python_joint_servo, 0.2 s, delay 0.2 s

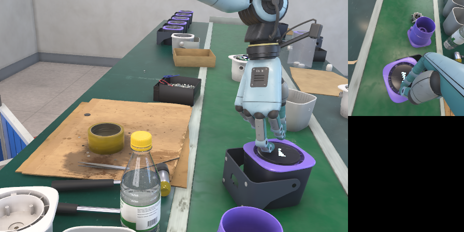R joints -60 13 28 67 -16 68 137, 660 607 136, 3 52 -86, 40 -79 -47, 9, tips 18 50 147, 20 61 149, 4 92 149, -12 51 67, -26 50 61. Camera 1038 7 448, -71 58 -40, 62 79 5
arm.servo_j([-1.042, 0.228, 0.493, 1.175, -0.281, 1.181, 2.388])
arm.gripper.move(0.009)
arm.move_thumb(0.018, 0.050, 0.147)
arm.move_index(0.020, 0.061, 0.149)
arm.move_middle(0.004, 0.092, 0.149)
arm.move_ring(-0.012, 0.051, 0.067)
arm.move_little(-0.026, 0.050, 0.061)

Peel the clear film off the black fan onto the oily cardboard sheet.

arm.servo_j([-1.038, 0.217, 0.506, 1.190, -0.271, 1.148, 2.389])
arm.gripper.move(0.000)
arm.move_thumb(0.026, 0.091, 0.122)
arm.move_index(0.028, 0.022, 0.124)
arm.move_middle(0.003, 0.100, 0.151)
arm.move_little(-0.025, 0.049, 0.061)
